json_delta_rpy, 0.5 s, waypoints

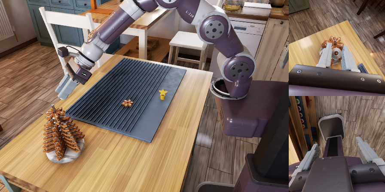R 255 -110 274, 0 0 -100, 0 -100 0, 94. L -55 770 262, -44 55 -71, 78 63 1, 27. Base. Camera -619 405 693, 80 11 -59, 14 -99 1

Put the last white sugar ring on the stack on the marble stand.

{"right": {"position": {"x": 0.3, "y": -0.7, "z": -0.1}}, "left": {"position": {"x": -10.9, "y": 6.9, "z": 1.6}, "rotation": {"roll": 0.4, "pitch": 0.0, "yaw": 1.1}, "grip": 0.25}}
